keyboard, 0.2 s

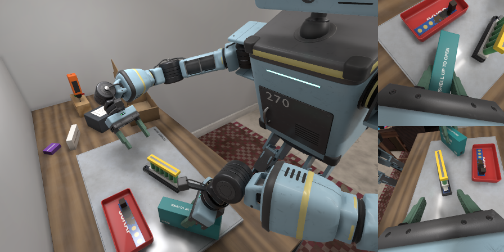R -202 468 589, 56 70 -44, -61 0 -79, 76. L -15 529 321, -48 86 15, 31 1 95, 39. Base. Camera 591, -2 57 82, 100 3 0

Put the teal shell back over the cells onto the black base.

L> r24 x9
